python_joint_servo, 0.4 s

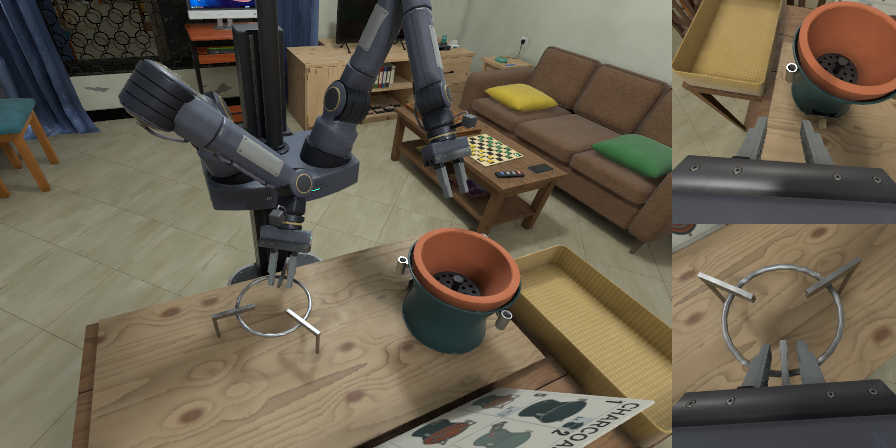R joints 5 57 31 120 69 -72 138, 473 -132 905, 54 -33 -78, -52 -85 0, 30. L joints 11 7 -3 126 102 -8 58, 467 314 1049, 65 5 -76, 8 -100 0, 40. Torso joints 575. Base. Camera 998 -257 1526, -69 33 -64, 39 92 5
right.servo_j([0.082, 0.989, 0.547, 2.088, 1.200, -1.259, 2.402])
right.gripper.move(0.030)
left.servo_j([0.185, 0.116, -0.056, 2.205, 1.778, -0.140, 1.011])
left.gripper.move(0.040)
torso.move(0.575)
base.move(0.000, 0.000, 0.000)

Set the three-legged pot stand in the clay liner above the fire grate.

right.servo_j([0.081, 0.990, 0.547, 2.086, 1.201, -1.259, 2.400])
left.servo_j([0.222, 0.045, -0.101, 2.265, 1.676, -0.078, 1.059])
